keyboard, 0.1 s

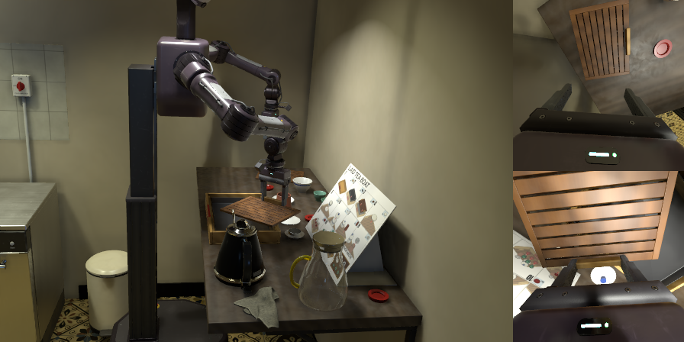R 101 663 1703, 3 100 -2, -80 4 60, 79. L 98 589 2400, 0 100 0, -39 0 -92, 100. Base. Camera 1640, 2 31 95, 100 -6 0

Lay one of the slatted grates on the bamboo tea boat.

R> a13 w21 q4 x10
